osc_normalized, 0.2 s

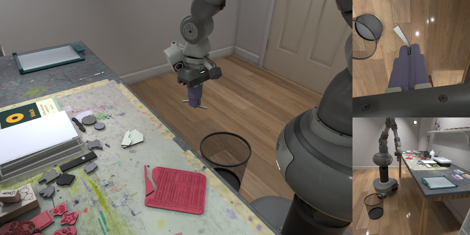R 414 -87 783, 0 0 -100, 60 80 0, 3. Camera 319 594 1215, 18 -79 -58, -98 -21 -1

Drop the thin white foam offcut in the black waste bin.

[-0.056, -0.223, -0.181, 0.004, 0.004, -0.059, 0.99]
